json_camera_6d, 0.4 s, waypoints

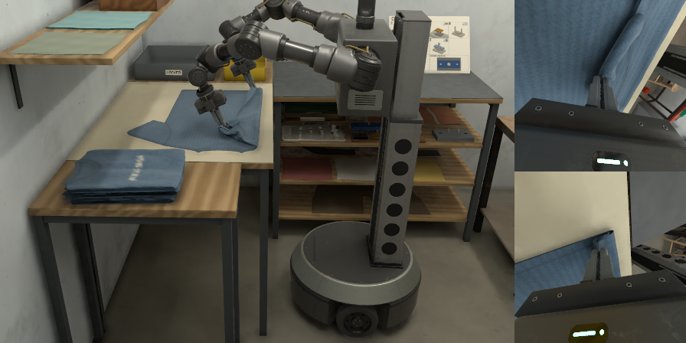R -24 -402 2484, 42 81 40, 91 -36 -21, 3. L -135 -183 2044, 41 82 41, 91 -36 -21, 3. Base. Camera 803, 0 -89 -45
{"right": {"position": [-0.024, -0.402, 2.484], "rotation": [0.020, -0.453, 0.891, 0.909, -0.363, -0.205], "gripper": 0.003}, "left": {"position": [-0.135, -0.183, 2.044], "rotation": [0.021, -0.454, 0.891, 0.910, -0.360, -0.205], "gripper": 0.003}, "base": [0.000, 0.000, 0.000]}

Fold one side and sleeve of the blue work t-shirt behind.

{"right": {"position": [-0.024, -0.400, 2.486], "rotation": [0.020, -0.457, 0.889, 0.906, -0.368, -0.209], "gripper": 0.002}, "left": {"position": [-0.137, -0.179, 2.046], "rotation": [0.021, -0.452, 0.892, 0.908, -0.364, -0.206], "gripper": 0.000}, "base": [0.000, 0.000, 0.000]}
